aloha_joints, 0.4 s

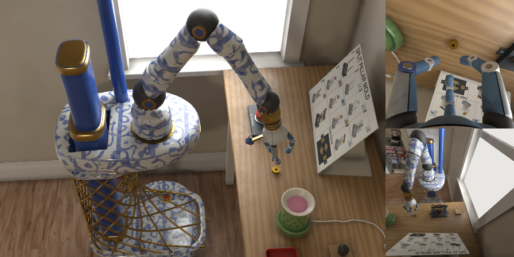R joints 1 26 -18 119 21 23 -109, 498 -126 106, 23 -6 -97, 28 96 0, 47, tips 0 -32 146, 27 16 146, -27 16 146. Torso joints 523. Base. Camera 179 -1242 1537, 1 66 -75, 100 -4 -2
[0.015, 0.459, -0.314, 2.080, 0.372, 0.401, -1.900, 0.33, 0.000, -0.032, 0.146, 0.027, 0.016, 0.146, -0.027, 0.016, 0.146, 0.523, 0.000, 0.000, 0.000]

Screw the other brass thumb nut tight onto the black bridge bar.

[0.024, 0.468, -0.303, 2.086, 0.381, 0.383, -1.906, 0.33, 0.000, -0.032, 0.146, 0.028, 0.016, 0.146, -0.027, 0.017, 0.146, 0.523, 0.000, 0.000, 0.000]
